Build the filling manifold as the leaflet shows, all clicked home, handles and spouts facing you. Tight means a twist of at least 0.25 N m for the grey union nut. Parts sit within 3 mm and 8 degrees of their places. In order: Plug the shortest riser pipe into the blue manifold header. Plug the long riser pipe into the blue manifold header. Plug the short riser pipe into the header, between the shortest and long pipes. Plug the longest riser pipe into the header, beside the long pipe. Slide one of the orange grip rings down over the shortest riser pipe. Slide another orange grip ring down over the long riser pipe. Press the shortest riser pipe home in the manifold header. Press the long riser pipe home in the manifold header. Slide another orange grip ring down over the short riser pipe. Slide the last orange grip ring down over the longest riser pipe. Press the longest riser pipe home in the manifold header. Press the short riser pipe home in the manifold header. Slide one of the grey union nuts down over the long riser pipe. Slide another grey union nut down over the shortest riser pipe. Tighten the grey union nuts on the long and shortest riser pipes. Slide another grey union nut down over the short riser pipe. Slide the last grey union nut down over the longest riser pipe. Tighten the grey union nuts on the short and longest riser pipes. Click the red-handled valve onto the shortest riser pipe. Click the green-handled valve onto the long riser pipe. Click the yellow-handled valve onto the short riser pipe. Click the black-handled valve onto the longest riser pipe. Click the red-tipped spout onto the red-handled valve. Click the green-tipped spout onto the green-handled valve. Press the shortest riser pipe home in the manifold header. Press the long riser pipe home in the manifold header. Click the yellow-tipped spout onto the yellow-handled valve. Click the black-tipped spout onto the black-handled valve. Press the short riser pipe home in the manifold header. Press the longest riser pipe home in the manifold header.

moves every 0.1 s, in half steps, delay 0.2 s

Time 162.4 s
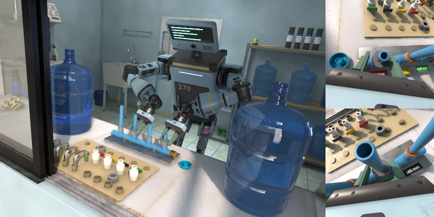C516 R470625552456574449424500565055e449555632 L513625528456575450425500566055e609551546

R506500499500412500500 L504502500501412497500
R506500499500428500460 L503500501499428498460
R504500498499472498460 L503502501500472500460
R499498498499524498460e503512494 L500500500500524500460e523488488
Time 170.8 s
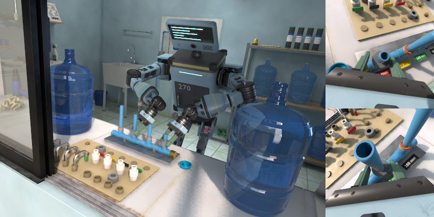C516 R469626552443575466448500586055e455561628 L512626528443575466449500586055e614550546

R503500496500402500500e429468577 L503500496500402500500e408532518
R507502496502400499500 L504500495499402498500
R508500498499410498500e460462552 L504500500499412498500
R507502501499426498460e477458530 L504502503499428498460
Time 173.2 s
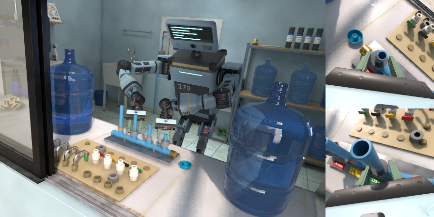C516 R471626552502575433400500497045e436551649 L513626527502574433400500497045e586563553

R492500502500596500490e554530434 L496500500500596500490
R492500502500600500490e569528424 L496500502500600500490
R493500504500594500500e573526428 L499498503500594500500
R496500505498576501500 L499498503500578500500
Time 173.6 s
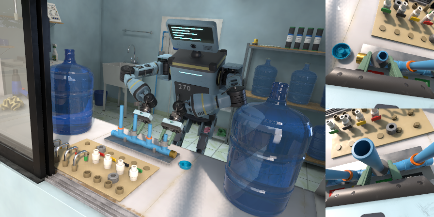C516 R470626552461575446419500558045e443558640 L512626528461575446419500558044e603558547

R497500504498542501510 L501498502500544500511
R498500501500490500500 L504498498500490500500
R503500496500444500500 L504498495500446500500e477528503
R502500495498416501500e430472561 L502500499500420500500
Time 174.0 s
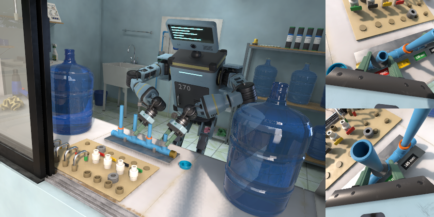C516 R469626553442575468452500588055e456563628 L512626528442575467451501587052e614551546

R503500496500404500500 L501500497498404501500
R505500497502402499500e435468574 L503500496497402499500e400532525
R508502498499404498500 L504502500499406498500
R508500498499418498500e469460541 L503500501500420500500
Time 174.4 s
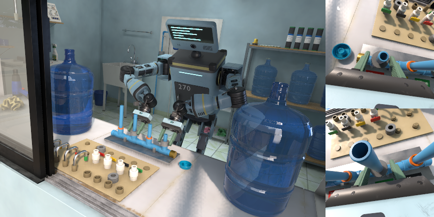C516 R470626552471575440409499542055e443558640 L513626527472574439409500542055e604559547

R504500500500440500500e486456516 L504502503500442500500
R502496499499470498500 L503500501499470498500
hold
R502500499500498500500 L500500500500500500500
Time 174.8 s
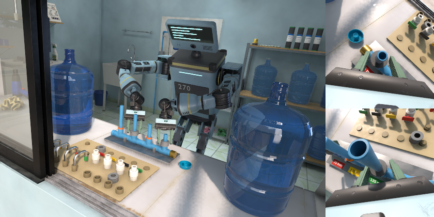C516 R470626552506574434400500491055e435550649 L513626527506574433400500490055e585564554

hold
hold
hold
R500502500500528500460 L499500498500528500460e528486485
R498500501500558500460 L499498498500558500460
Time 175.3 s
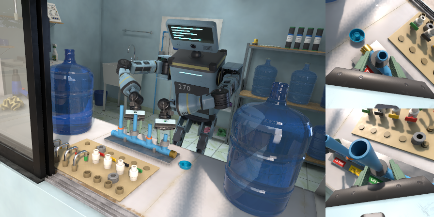C516 R471626552508574434401500489055e435549649 L513626528507574433401500489055e584564554

R496500502500580500460e527544466 L501498497501578502460
R492500502500594500490 L497500499501592502490e597470470
R492500502500600500490 L498498501500598500490
R495500503500600500490e575532423 L499498503500596500490e591466485
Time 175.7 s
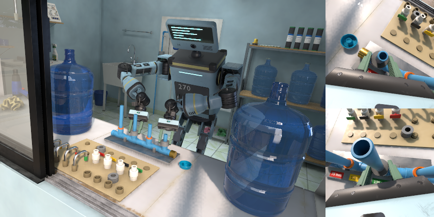C516 R471627552483575436403500526045e438556645 L513626527482574436404500527045e596561550

R496500505498584501500 L501498502499582503500
R497500504498560501510 L503498501501560502510e536464495
R501500502500512500500 L504498498500510500500
R502500499500460500500e465484527 L504498495500458500500
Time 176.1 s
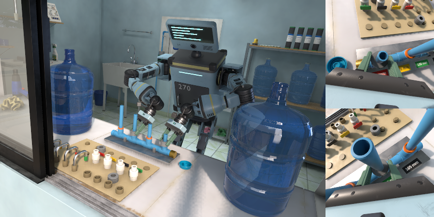C516 R470627553445575463444500583045e453563630 L512626528445575463445500583044e613554546

R498500496498426501500 L502500499500426500500
R500498496500408500500e426470570 L501500497500408500500e427536511
R505502497500402500500 L503502496500402500500
R505500497499400498500e444464570 L504498495498400501500e395530527
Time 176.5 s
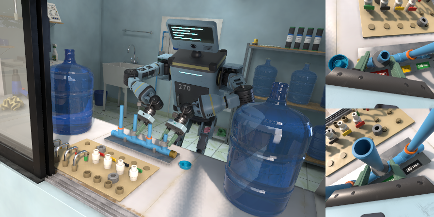C516 R470626552453574453429500571055e448561634 L513626528453575453429500571054e611556546

R505500497500412500500 L504500500499412498500
R504498500500434500460 L503500501499434498460
R503500501501480497460 L503502501500480500460
R497496499499534498460e509518491 L500500500500534500460e533486485
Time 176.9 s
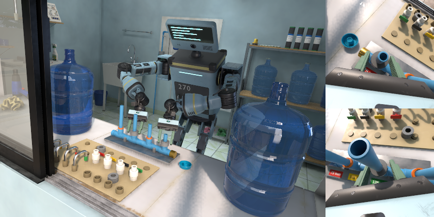C516 R470627552495575434400499507055e436554648 L513626527495574433400500508054e590563552

R492496497500572500490 L497500499500572500490
R493496499499592498490e543538444 L498500501500590500490e598470467
R493496499497600499490 L498498501498596501490
R494496501498600501500e573530424 L499498503500598500500e595464483
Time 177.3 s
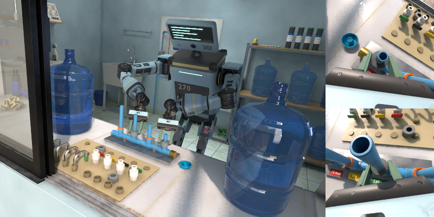C516 R471627552485575436402500522045e438556646 L513626527485575435403500523045e595562550

R495496503498586501500 L502498504501586502500
R496496502498570501510 L504498503501570502510e542458494
R498496501498524501500 L504498500501524502500
R499496498498470501500e471486522 L505496497501470502500
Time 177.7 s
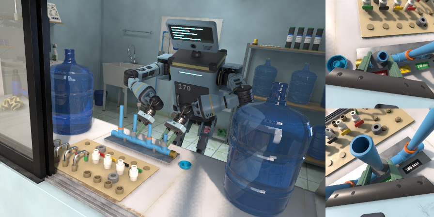C516 R470627553446575462441499581045e452563631 L511626528446575461442500581045e613555546

R499500498500432500500 L502500499500432500500
R500502496500412500500e427472567 L501500497499412498500e431538511
R503502496500402500500 L503502496499402498500
R505500497500400500500e438466572 L503500496500400500500e394530526
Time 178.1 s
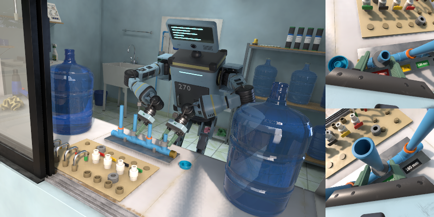C516 R470626552451575455432499573055e449562634 L513626528451575455432500573055e612556546

R508500498499410498500 L504500500500410500500
R507500501501426497460e477458530 L503498501499428498460
R504500500502470499460 L501500502499470498460
R499498498500524500460 L498500501500526500460
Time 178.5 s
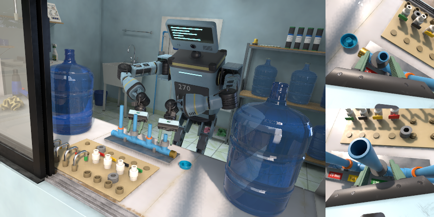C516 R470627552493575434401500511055e436555648 L513626527493575434400499510055e591563551

R494498497498566501490 L497502499500566500490e571480472
R492498497498590501490 L498502501498590501490
R493498499498598501490e556534430 L498502501498598501490e605470473
R491498500498600501500 L499500503500600500500
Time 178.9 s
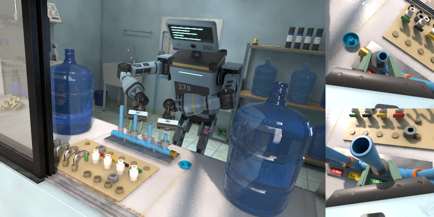C516 R471627552487575435402500519045e437556647 L513626527488575435402500519045e593562551

R494498501500590500500e574526430 L502500504500590500500e577462487
R495498503500574500500 L504500503500574500500
R496498502498536501510 L504500500500534500510
R497498499498482501500 L507500496500480500500
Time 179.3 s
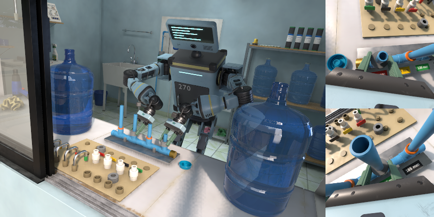C516 R470627553448575460439500579045e451564632 L511626528447574459439500579045e612555546

R500498496498438501500e446478544 L505498497500438500500e472532503
R501500497500414500500 L502500499500414500500
R503502496500404500500e428468573 L501500497500404500500e412534516
R504502495500402500500 L503502496500402500500
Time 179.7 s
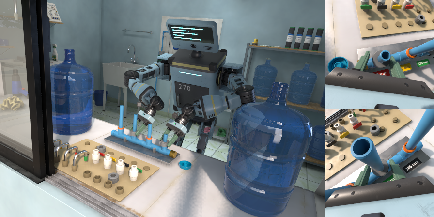C516 R470627552450574456434500575055e450563633 L513626528450575456434500575055e612556546

R506500499502408499500 L504500498499410498500e399526532
R507502501502424499500 L504502503499426498500
R504498498499460498460 L502498504499460498460
R500500500499514498460e503508496 L501502502500514500460
